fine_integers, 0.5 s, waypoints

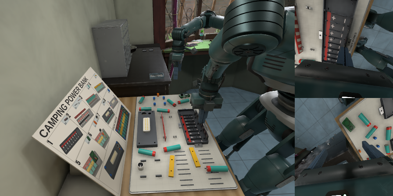R 353 -313 137, 0 0 -100, 35 94 0, 110. L 309 12 55, 5 -1 -100, -100 1 -5, 1. Base. Camera 530 539 499, 0 -86 -52, -100 3 -5
35324,-31282,13653,-5561,-30882,15,11000,30882,1220,5467,-21878,22106,-617,131,0,0,0

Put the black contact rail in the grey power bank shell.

35315,-31277,13676,-5564,-30885,10,11000,30945,1262,4546,-21876,22116,-606,46,-6,-4,-1
